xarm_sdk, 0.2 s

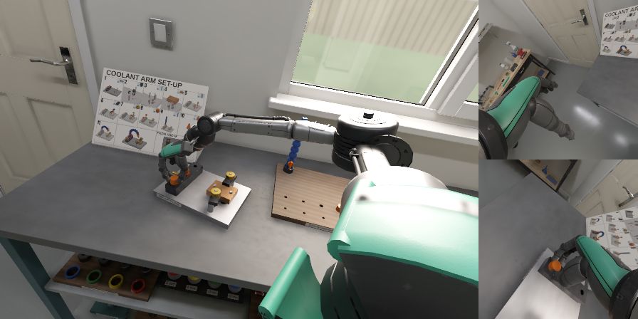R 554 -399 73, -1 -1 -100, 93 37 -1, 17, tips 16 28 124, 24 59 126, 6 62 125, -10 43 56, -22 42 51. L 555 -38 489, 0 0 -100, -100 0 0, 96, tips 15 12 123, 21 -106 124, 4 -106 125, -13 -107 122, -28 -104 102. Base. Head -53 26. Camera 135 -73 487, 45 -72 -53, -79 -60 14
right.set_servo_cartesian([553.5, -398.7, 73.0, -179.3, 0.3, 111.8])
right.set_gripper_position(153)
right.move_thumb(15.5, 28.1, 124.3)
right.move_index(24.2, 59.1, 125.5)
right.move_middle(5.7, 61.5, 125.2)
right.move_ring(-10.0, 43.2, 56.0)
right.move_little(-22.0, 42.1, 50.9)
left.set_servo_cartesian([555.2, -37.8, 488.6, 180.0, -0.1, -90.0])
left.set_gripper_position(850)
left.move_thumb(15.1, 12.0, 123.1)
left.move_index(21.1, -105.7, 124.2)
left.move_middle(4.0, -106.2, 125.3)
left.move_ring(-12.5, -106.9, 121.5)
left.move_little(-28.1, -104.4, 102.2)
base.move(0.0, 0.0, 0.0)
head.move(-53.4, 26.3)

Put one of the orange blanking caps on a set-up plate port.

right.set_servo_cartesian([553.6, -400.1, 73.5, -179.3, 0.6, 102.8])
right.set_gripper_position(19)
right.move_thumb(17.5, 42.7, 120.4)
right.move_index(21.7, 47.9, 121.5)
right.move_middle(5.7, 57.8, 123.7)
right.move_ring(-10.1, 43.5, 55.9)
right.move_little(-21.3, 41.4, 51.6)
left.set_servo_cartesian([555.4, -38.3, 488.4, 180.0, -0.1, -90.0])
base.move(-0.1, 0.0, 0.0)
